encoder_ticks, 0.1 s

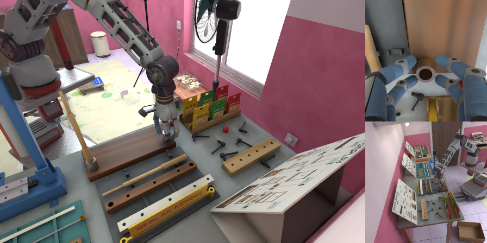R joints -7 51 81 0 48 -145, 936 83 62, 0 0 -100, -88 47 0, 29, tips 19 -22 147, 18 23 147, -18 22 147, -18 -22 147. Torso joints 415. Base. Camera 1274 -349 572, -41 65 -64, 85 53 1
1966,2624,2968,2046,2599,401,29,19,-22,147,18,23,147,-18,22,147,-18,-22,147,415,0,0,2048

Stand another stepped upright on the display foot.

1970,2595,2982,2034,2605,404,25,18,-21,147,18,20,147,-18,20,146,-18,-20,147,415,0,0,2048
